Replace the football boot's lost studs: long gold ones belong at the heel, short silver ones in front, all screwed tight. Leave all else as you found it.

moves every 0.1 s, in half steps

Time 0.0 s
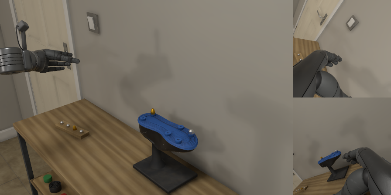C525 R493641380456522587584475549096t515488623i521606624m504606625r487607622l472604602e451691287 L433593519589528535540485410096t515512623i521394624m504394625r487393622l472396602e326597485

L499498498
R499492498 L499492498
R499480498e498478494 L497480497e498490507
R497462497e493456492 L495464498e498474513
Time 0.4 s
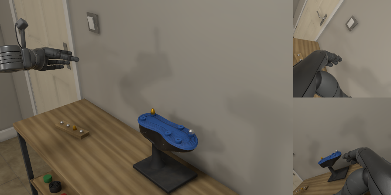C525 R493639380456522587584475549096t515488623i521606624m504606625r487607622l472604602e452690286 L433591519589528535540485410096t515512623i521394624m504394625r487393622l472396602e326596486

R497448497501500497500e492442494 L495450498501500497500e499458515
R497442499e494438496 L497442499e502450512
R500444500e495440498 L499444498e501450510
R502452499e493444498 L502450499e501450508
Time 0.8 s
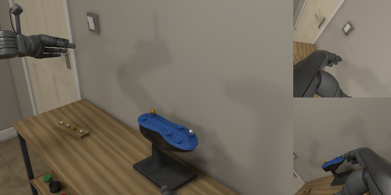C525 R492627380456522587583474549096t515488623i521606624m504606625r487607622l472604602e450677285 L432580519589527535540485410096t515512623i521394624m504394625r487393622l472396602e326587488

R502456499e491448499 L502452499e501450508
R502458499e492450501 L504456499e503452508
R502456499e494450500 L504456499e503452508
R502458499e494450500 L504458499e503454508
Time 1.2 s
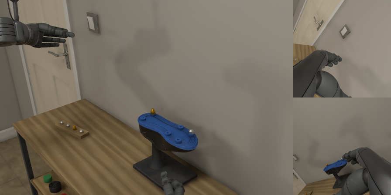C525 R492619380456522587583474549096t515488623i521606624m504606625r487607622l472604602e449667285 L432571519589527535540485410096t515512623i521394624m504394625r487393622l472396602e326577489

R504458499e493450498 L504456499501500502500e503452508
R504462499499500503500e491450499 L504458499e503454508
R504468499e489454500 L504466501e503458509
R502480499e489468500 L504480501e503470509
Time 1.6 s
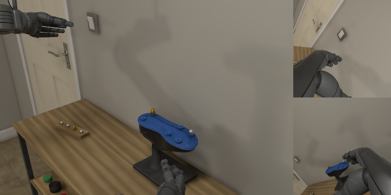C525 R492611380456522587584475549096t515488623i521606624m504606625r487607622l472604602e447657285 L433563519589528535540485410096t515512623i521394624m504394625r487393622l472396602e327568491

R502494499e493486498 Le502488506
L504500499
hold
hold
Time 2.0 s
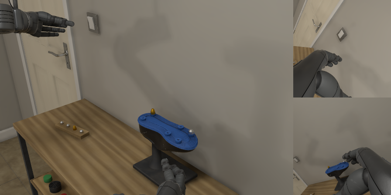C525 R493612380456522587584475549096t515488623i521606624m504606625r487607622l472604602e446655285 L433564519589528535540485410096t515512623i521394624m504394625r487393622l472396602e327567492

hold
hold
B508500500
B522500500
B536500500
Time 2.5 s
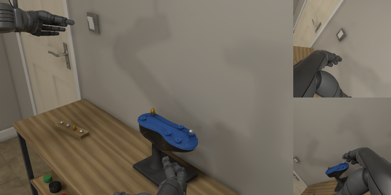C525 R494610380456522587583474549096t515488623i521606624m504606625r487607622l472604602e451655286 L435563519589527536540485410096t515512623i521394624m504394625r487393622l472396602e332566493

L522504503499500503500 B545500500
B549500500
B545500500
B534500500
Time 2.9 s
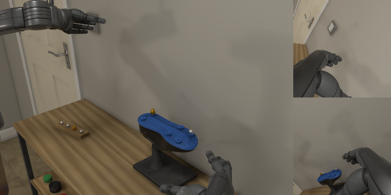C525 R518612386456522587584476549096t515488623i521606624m504606625r487607622l472604602e470655291 L459564525589529535541485410096t515512623i521394624m504394625r487393622l472396602e351566498

B519500500
hold
hold
hold
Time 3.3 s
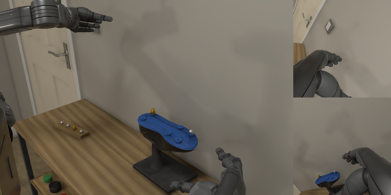C525 R520611387456522587583475549096t515488623i521606624m504606625r487607622l472604602e474655292 L461563526589528535540485410096t515512623i521394624m504394625r487393622l472396602e355567499

hold
hold
hold
hold
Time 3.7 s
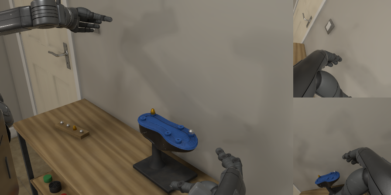C525 R521611387456522587584475549096t515488623i521606624m504606625r487607622l472604602e475655292 L462563526589528535541485410096t515512623i521394624m504394625r487393622l472396602e356566499

hold
hold
hold
hold
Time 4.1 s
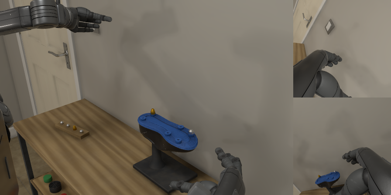C525 R521611387456522587584475549096t515488623i521606624m504606625r487607622l472604602e475655292 L461563526589528535540485410096t515512623i521394624m504394625r487393622l472396602e355566499

Lm500501500
Li498500500m500515500r500508501l500501501
Li496500500m500547485r500538496l502520507
Li495500500m501555465r502563471l505552498
Lm502543453r502554450l507563471
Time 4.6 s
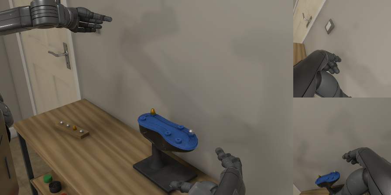C525 R521611387456522587584475549096t515488623i521606624m504606625r487607622l472604602e475655292 L461563526589528535540485410081t515512623i517394624m504438611r487432616l474419609e355566499

Li498500500m502518464r502528451l505542452
Lr501505472
Lm501501494l501500484
Lr500500497l501500498
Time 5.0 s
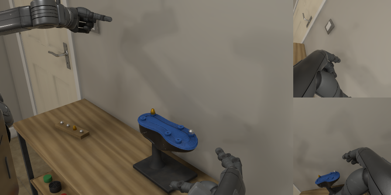C525 R521611387456522587584475549096t515488623i521606624m504606625r487607622l472604602e475655292 L461563526589528535540485410072t515512623i516395624m506456575r490460568l478461562e355566499

L502500499l500500498
L504504499495502498500r500500499l500500498
L508514497487504494500e496504499
L511526496480506490500l500500499e492502496
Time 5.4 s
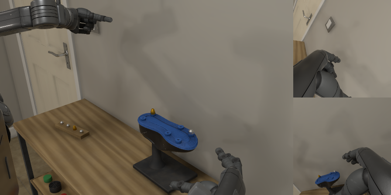C525 R521611387456522587584475549096t515488623i521606624m504606625r487607622l472604602e475655292 L462565526590528533539481410072t515512623i516395624m507456574r490460566l479461561e355567499

L513536495469508485500e487504494
L516546492459508481500e487512498
L519552489446508475500e485514499
L520556484436508470500e482518498
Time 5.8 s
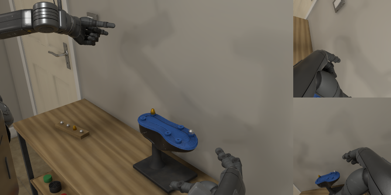C525 R521611387456522587584475549096t515488623i521606624m504606625r487607622l472604602e475655292 L465574524595523521530452417072t515512623i516395624m507456574r490460566l478461560e353569499

L519554483427506462500e478520497
L519552481417502458500e478524497
L519544481406498451500e476526498
L515534484396492446500e478530497
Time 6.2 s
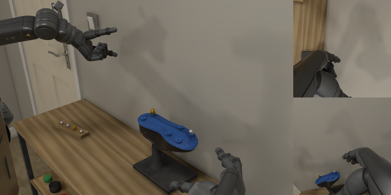C525 R521611387456522587584475549096t515488623i521606624m504606625r487607622l472604602e475655292 L469583520599502512507410457072t515512623i516394624m507456574r490460566l478461560e349573498

L513522493387484440500e475532496
L507514508382478436500e475536496
L501508525374472432500e476540498
L492506548371466431500
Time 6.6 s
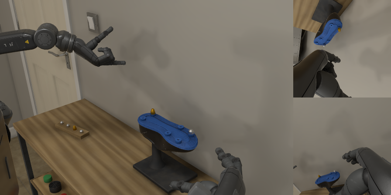C525 R521611387456522587584475549096t515488623i521606624m504606625r487607622l472604602e475655292 L470586523590477536465413534072t515512623i516394624m507456574r490460566l478461560e344580497

L482510568369460432500
L470520587369456430500
L455538601371450429500
L443560608376444432500
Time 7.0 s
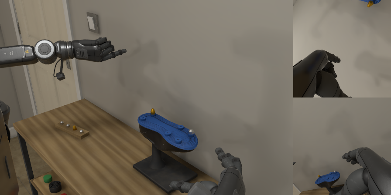C525 R521611387456522587584475549096t515488623i521606624m504606625r487607622l472604602e474655292 L463591541563493577422493563072t515512623i516394624m507456574r490460566l478461560e340590497

L433584609379440435500
L424606602387436439500
L416624587394432442500e490542497
L414636567403432450500e493540498
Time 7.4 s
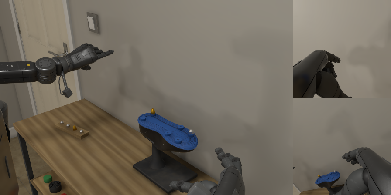C525 R521611387456522587584475549096t515488623i521606624m504606625r487607622l472604602e475655292 L446613562533540585420560502072t515512623i516394624m507456574r490460566l478461560e337598497

L412644546412434457500e495538498
L416642526421436464500e497528499
L422636507432438471500e497526499
L432620493442444480500e500526500
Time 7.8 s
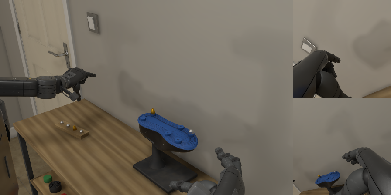C525 R520611387456522587584475549096t515488623i521606624m504606625r487607622l472604602e474655292 L429644568516577562453561437072t515512623i516394624m507456574r490460566l478461560e336605496

L441604485452452485500e503522501
L451586481461460491500e500516500
L461566480470468494500e503512501
L472546482480476497500e503510501
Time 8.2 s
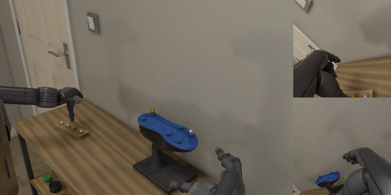C525 R521611387456522587584475549096t515488623i521606624m504606625r487607622l472604602e475655292 L418663564509591541480542412072t515512623i516394624m507456574r490460566l478461560e336609496

L485524488489486500500e503508501
Le500506500
L501498497498500501500
hold
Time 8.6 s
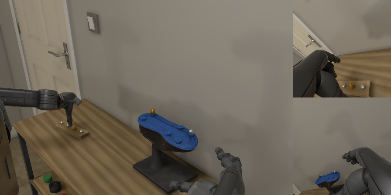C525 R521611387456522587584475549096t515488623i521606624m504606625r487607622l472604602e475655292 L415667563507593537485537408072t515512623i516394624m507456574r490460566l478461560e336610496

hold
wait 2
L503496497
L505494496
hold
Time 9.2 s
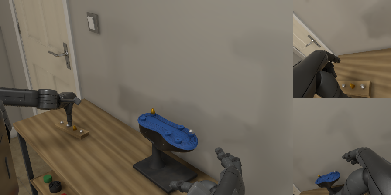C525 R520611387456522587584475549096t515488623i521606624m504606625r487607622l472604602e475655292 L415666562507593537485537408072t515512623i516394624m507456574r490460566l478461560e336610496

hold
hold
L502510506496498501500t500495501i500505501
L503524514492498503500t500489501i500511501
L507540525482500504500t500489501i500511501
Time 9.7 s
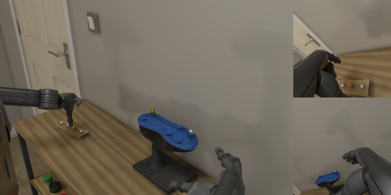C525 R520611387456522587584475549096t515488623i521606624m504606625r487607622l472604602e475655292 L416668564506594534486535407064t515507624i516400625m507456574r490460566l478461560e338610497

L508552533472500506500t500489500i499512496
L507562538464500506500t500490495i499514488
L505564538462498507500t500488487i501514483
L507556531466500506500t500488483i501511486
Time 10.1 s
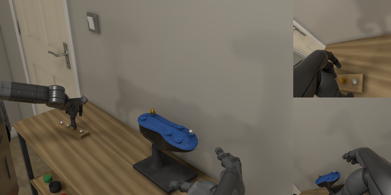C525 R521611387456522587584475549096t515488623i521606624m504606625r487607622l472604602e475655292 L416681570502599512485513402039t515492620i515420614m507456574r490460566l478461560e347607505

L506548521474500505500t501491487i502510494
L501536510486500503500t501490493i501509499
L501524504t501490498i501505500
L500510500t500497499i500503499l501500499
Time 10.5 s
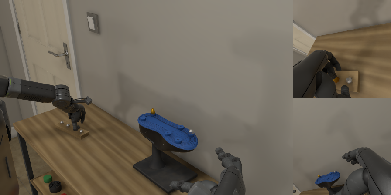C525 R521611387456522587584475549096t515488623i521606624m504606625r487607622l472604602e475655292 L417689573500600500485500401021t517479607i517430608m507456574r490460566l478461560e353607509

Lt500494498i501509497m500500498r500500498l501499498
Lt500500499i500501500m499500500r500500499l501500500
Lt501499500r500500501
Lt500499501m500500501r500500501l500500501
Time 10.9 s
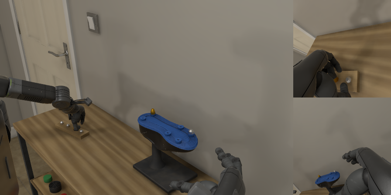C525 R521611387456522587584475549096t515488623i521606624m504606625r487607622l472604602e475655292 L417690573500600500485500401016t517476606i517433607m506456574r490460566l479461560e354607509

L501502497
L501510497t500499500
L501520497497500499500
L501526497
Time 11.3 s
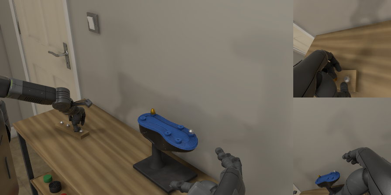C525 R521611387456522587584475549096t515488623i521606624m504606625r487607622l472604602e475655292 L417692573500600500485500401016t517475606i517432608m506456574r490460566l479461560e355607509

L499526498500500500500
L502520499
L501514497
L501508497
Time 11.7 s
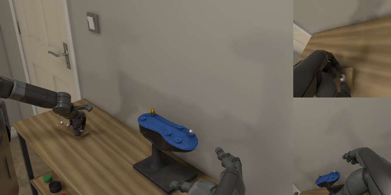C525 R521611387456522587584475549096t515488623i521606624m504606625r487607622l472604602e475655292 L417697573500600500485500401016t517475606i517432608m506456574r490460566l479461560e357607511

hold
L502500499
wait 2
Lt500498500i500502501
Lt500495500i500504501
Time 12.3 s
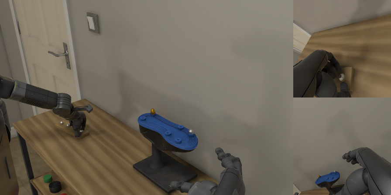C525 R521611387456522587584475549096t515488623i521606624m504606625r487607622l472604602e475655292 L417697573500600500485500401015t517474606i517433607m506456574r490460566l479461560e357607511

hold
Li501505500
Li501505500
Lt500499500i500505500
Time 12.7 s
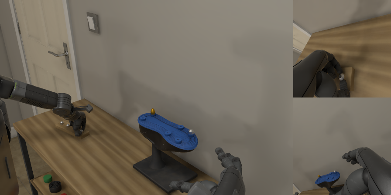C525 R521611387456522587584475549096t515488623i521606624m504606625r487607622l472604602e475655292 L417698573500600500485500401007t517469606i518438607m506456574r490460566l479461560e357607511

Lt501498500i500499500
Lt500497500
Lt500496500
Lt500498500
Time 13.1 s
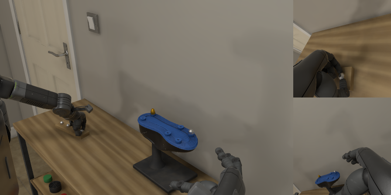C525 R521611387456522587584475549096t515488623i521606624m504606625r487607622l472604602e475655292 L417698573500600500485500401005t517467606i518437607m506456574r490460566l479461560e357607511

Lt501500499i500502500r500500499l500500499
L500498500t501498498i501505499m500500497r500500497l500500497
Lt501496498i501506498l501500497
Lm500500497r500500497
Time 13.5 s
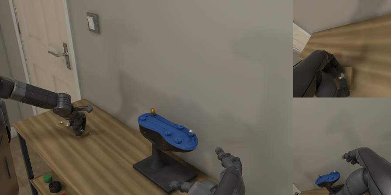C525 R521611387456522587584475549096t515488623i521606624m504606625r487607622l472604602e475655292 L417698573500600500485500401004t518466605i519439607m506456572r490460564l479461557e357607511

Lt500495498i500505498m500500497r500500497l501499497
Lm500500497
Lm500500497r500500497
Lt500494498m500500497r500500497l500500498
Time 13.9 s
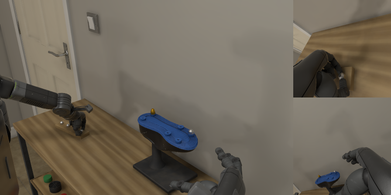C525 R521611387456522587584475549096t515488623i521606624m504606625r487607622l472604602e475655292 L417698573500600500485500401004t518466606i518439607m506456568r490460560l479460555e357607511

Lm500500497l500500498
Lm500500497r500499497l500500498
hold
L499500498i501506498m500499497l500499498
hold
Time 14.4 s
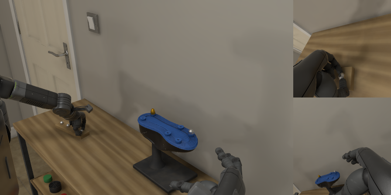C525 R521611387456522587584475549096t515488623i521606624m504606625r487607622l472604602e475655292 L417698573500600500485500401004t517466606i518439607m506456564r490459557l479460552e357607511

Lr500499499
hold
hold
L499496498r499498499l500499500
L499490498
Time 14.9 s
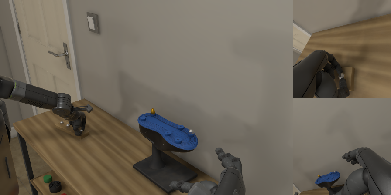C525 R521611387456522587584475549096t515488623i521606624m504606625r487607622l472604602e475655292 L417697573500600500485500401004t517466606i518439608m506455563r490458556l478459551e357607511

L502482499
L503474497e485504493
L515458484502500499500
L531442468504498499500
